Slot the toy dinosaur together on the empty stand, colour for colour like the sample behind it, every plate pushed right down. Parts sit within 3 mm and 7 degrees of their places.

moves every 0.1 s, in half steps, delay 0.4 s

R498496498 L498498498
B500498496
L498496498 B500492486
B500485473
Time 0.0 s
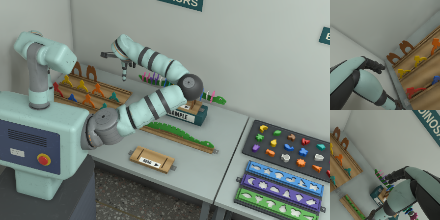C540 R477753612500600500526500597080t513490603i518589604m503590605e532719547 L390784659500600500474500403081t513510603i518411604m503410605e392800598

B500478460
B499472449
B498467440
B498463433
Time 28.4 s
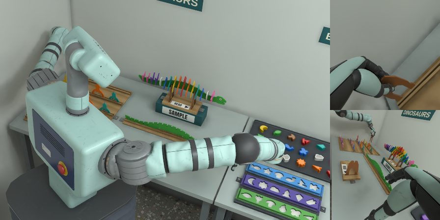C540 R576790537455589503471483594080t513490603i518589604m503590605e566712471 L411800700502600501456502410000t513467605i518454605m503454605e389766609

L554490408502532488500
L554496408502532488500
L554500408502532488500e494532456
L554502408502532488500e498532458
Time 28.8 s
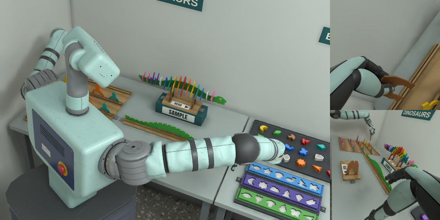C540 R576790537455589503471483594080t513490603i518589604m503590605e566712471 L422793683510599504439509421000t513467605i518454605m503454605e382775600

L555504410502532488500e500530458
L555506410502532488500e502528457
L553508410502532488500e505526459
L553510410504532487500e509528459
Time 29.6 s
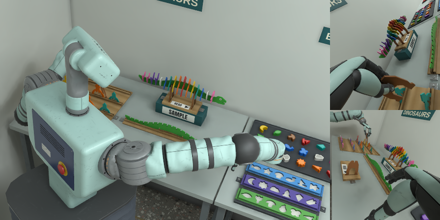C540 R576790537455589503471483594080t513490603i518589604m503590605e566712471 L447794643527596502413526458000t513467605i518454605m503454605e379788580

L555518410502532488500e523520461
L555518412502532488500e525520460
L553518414502532488500e527518462
L553520412504530487500e527516462
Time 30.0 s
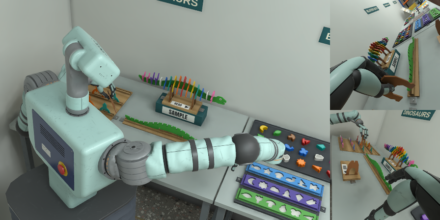C540 R576790537455589503471483594080t513490603i518589604m503590605e566712471 L459797623535593497408534481000t513467605i518454605m503454605e382794570

L553522412504530487500e529514462
L551522414503530490500e519508475
L546522421503528490500e509502491
L541522430503526490500t500494498i499503499e504502499
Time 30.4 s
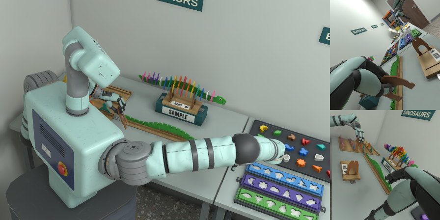C540 R576790537455589503471483594080t513490603i518589604m503590605e566712471 L471802604542590491410543504000t513467605i518454605m503454605e387798561

L533520443503520492500e501500506
L525518458501516494500
L515516474501510496500
L508514485
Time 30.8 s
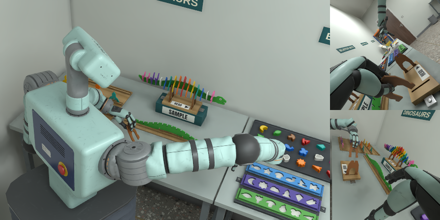C540 R576790537455589503471483594080t513490603i518589604m503590605e566712471 L482807585547587484416549524000t513467605i518454605m503454605e391800554

L503508492500502500500
hold
hold
hold
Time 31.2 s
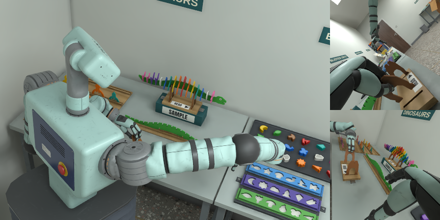C540 R576790537455589503471483594080t513490603i518589604m503590605e566712471 L488812577548585481421552533000t513467604i517454606m503454605e392801554

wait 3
L496498503
hold
L496498501
hold
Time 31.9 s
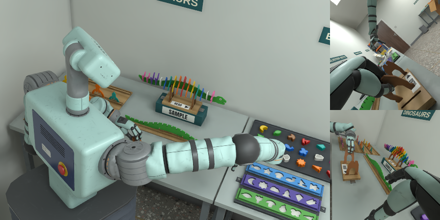C540 R576790537455589503471483594080t513490603i518589604m503590605e566712471 L488813577548585480421552534000t513467604i517454606m503454605e393801553

hold
L494500499502506498500
L492502501503510496500
L490502503503508496500
L490502503
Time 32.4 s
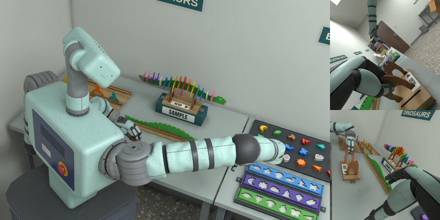C540 R576790537455589503471483594080t513490603i518589604m503590605e566712471 L488813577548585480421552533000t513467604i517454606m503454605e392801554

L490504501
L490502501
L490502503
L490502503
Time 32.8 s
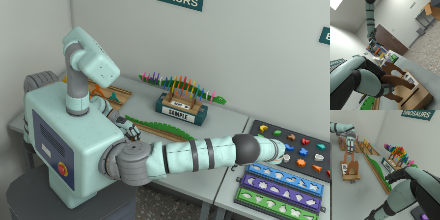C540 R576790537455589503471483594080t513490603i518589604m503590605e566712471 L487813577549585479425553538000t513467604i517454606m503454605e391800555

hold
hold
hold
hold
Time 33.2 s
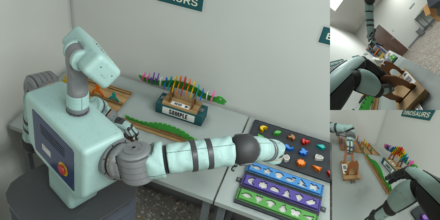C540 R576790537455589503471483594080t513490603i518589604m503590605e566712471 L485815578549585479425553539000t513467604i517454606m503454605e390800555

hold
L505494495504500514500
L513490492510500527500
L517488492512500531500t499494498e523498539
L517490492514500530500e532498540
L517490492514500530500e534496546
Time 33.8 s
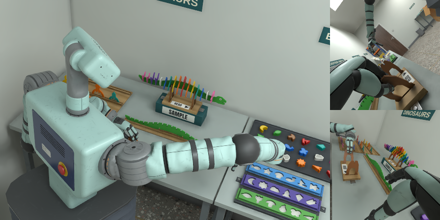C540 R576790537455589503471483594080t513490603i518589604m503590605e566712471 L484815578549585479425553539000t513467604i517454606m503454605e390800555

L517490490512500529500e539494549
L517494490512500527500e542492545
L517498492511500525500e541492537
L513502494506500517500e535494524
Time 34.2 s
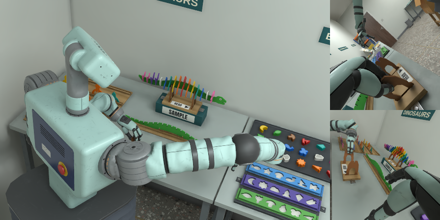C540 R576790537455589503471483594080t513490603i518589604m503590605e566712471 L487814577529595487415532542000t512467604i517454606m503454605e394799563

L511504494503500510500
L507504495
L503504496500500498500
L500502498
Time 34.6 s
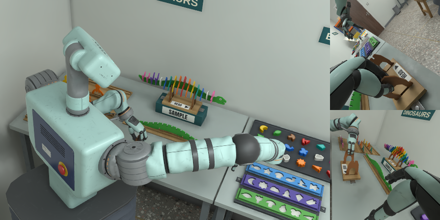C540 R576790537455589503471483594080t513490603i518589604m503590605e566712471 L491813575506600497411507544000t512467604i517454606m503454605e404798573

hold
hold
Lt500496499i500502499
Lt500499500i500501500m500501500
